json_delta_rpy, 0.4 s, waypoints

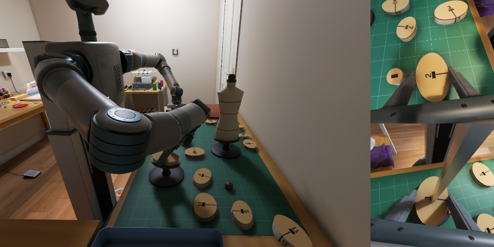R 388 -154 101, -53 14 -83, 25 97 0, 78. L 358 293 19, 7 -56 -83, -99 -13 0, 80. Base. Camera 562 -780 528, -13 91 -40, 99 13 -2

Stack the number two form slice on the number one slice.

{"right": {"position": {"x": 4.0, "y": -2.0, "z": 2.8}, "rotation": {"roll": 0.0, "pitch": 0.1, "yaw": 0.0}, "grip": 0.80}, "left": {"position": {"x": 4.8, "y": -17.6, "z": 61.3}, "rotation": {"roll": 0.0, "pitch": 0.0, "yaw": -6.1}, "grip": 0.54}, "base": {"forward": -0.1, "left": 0.0, "turn_left": 0.0}}
